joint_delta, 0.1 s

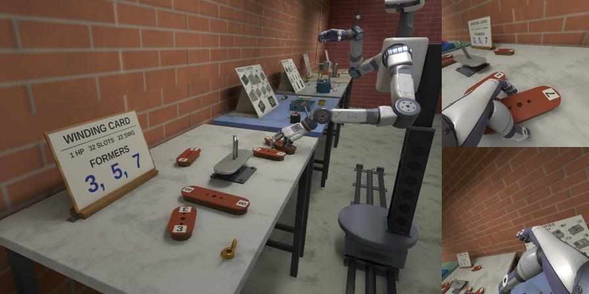R joints 54 51 -12 142 -113 67 -83, 425 -104 495, 21 91 -36, 96 -12 26, 96, tips 15 -12 123, 21 106 124, 4 106 125, -13 107 122, -28 104 102. L joints -16 50 20 88 44 -38 50, 498 605 19, 45 -25 -86, -63 -77 -10, 82, tips 15 2 124, 24 -95 125, 6 -95 125, -10 -40 66, -22 -40 60. Torso joints 774. Base. Camera 182 1868 449, 42 -85 -33, -90 -44 0

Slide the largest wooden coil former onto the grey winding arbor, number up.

L500500501504493496503493t500493500i500506500m500506500r500500500l500500500
